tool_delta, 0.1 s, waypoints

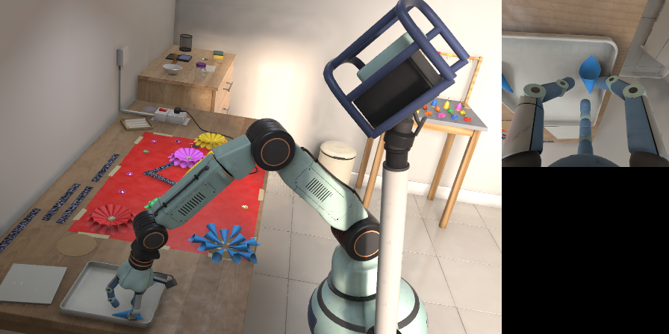R -205 938 976, -21 98 1, -54 -11 -83, 38, tips 0 -27 147, 24 13 147, -23 13 147. Base. Camera 1722, 6 45 89, 99 -13 0

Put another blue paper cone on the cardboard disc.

R499489506498501491501t500500500i500500500m500501500 B500500500
